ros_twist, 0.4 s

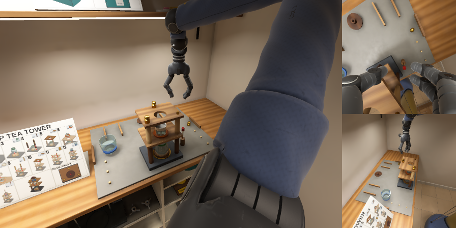R 422 -791 1121, -2 1 -100, -92 -39 1, 50, tips 0 -37 177, 15 35 178, -15 36 178. Base. Head -62 32. Camera 94 -89 1483, 40 -75 -53, -88 -47 0

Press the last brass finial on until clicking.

twist: {linear: {x: -0.011, y: -0.117, z: -0.075}, angular: {x: 0.00, y: -0.02, z: -0.70}}
gripper: {position: 0.050}
thumb: {thumb_x: 0.000, thumb_y: 0.000, thumb_z: 0.000}
index: {index_x: 0.000, index_y: 0.000, index_z: 0.000}
middle: {middle_x: 0.000, middle_y: 0.000, middle_z: 0.000}
cmd_vel: {linear: {x: 0.000, y: 0.000}, angular: {z: 0.000}}
head: {pan: 0.00, tilt: 0.00}
